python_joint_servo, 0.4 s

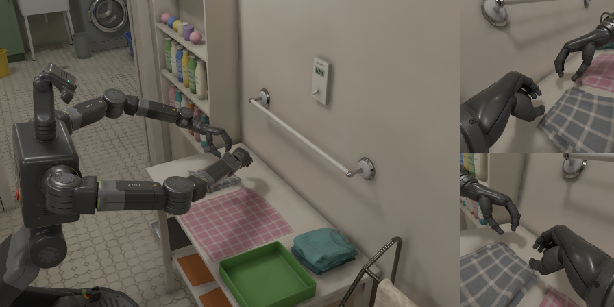R joints 87 15 -87 50 113 -21 -11, 731 31 819, 14 53 -84, 82 41 39, 23, tips 15 28 124, 21 66 125, 4 65 125, -12 66 122, -27 68 110. L joints 98 32 -114 52 -2 28 119, 731 155 819, 14 -52 -84, -82 41 -40, 23, tips 15 -28 124, 21 -66 125, 4 -66 125, -13 -66 122, -27 -68 109. Torso joints 184. Base. Camera 9 -1461 1841, 37 78 -50, 90 -44 -2
right.servo_j([1.511, 0.254, -1.526, 0.876, 1.970, -0.358, -0.191])
right.gripper.move(0.023)
right.move_thumb(0.015, 0.028, 0.124)
right.move_index(0.021, 0.066, 0.125)
right.move_middle(0.004, 0.065, 0.125)
right.move_ring(-0.012, 0.066, 0.122)
right.move_little(-0.027, 0.068, 0.110)
left.servo_j([1.703, 0.551, -1.988, 0.901, -0.034, 0.487, 2.076])
left.gripper.move(0.023)
left.move_thumb(0.015, -0.028, 0.124)
left.move_index(0.021, -0.066, 0.125)
left.move_middle(0.004, -0.066, 0.125)
left.move_ring(-0.013, -0.066, 0.122)
left.move_little(-0.027, -0.068, 0.109)
torso.move(0.184)
base.move(0.000, 0.000, 0.000)

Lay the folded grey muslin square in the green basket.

right.servo_j([1.562, 0.288, -1.621, 0.964, 1.912, -0.335, -0.069])
right.gripper.move(0.026)
right.move_thumb(0.015, 0.026, 0.124)
right.move_index(0.021, 0.067, 0.125)
right.move_middle(0.004, 0.068, 0.125)
right.move_ring(-0.012, 0.068, 0.122)
right.move_little(-0.027, 0.070, 0.110)
left.servo_j([1.769, 0.605, -2.051, 1.073, -0.067, 0.339, 2.103])
left.gripper.move(0.025)
left.move_thumb(0.015, -0.027, 0.124)
left.move_index(0.021, -0.067, 0.125)
left.move_middle(0.004, -0.067, 0.125)
left.move_ring(-0.013, -0.068, 0.122)
left.move_little(-0.027, -0.070, 0.109)
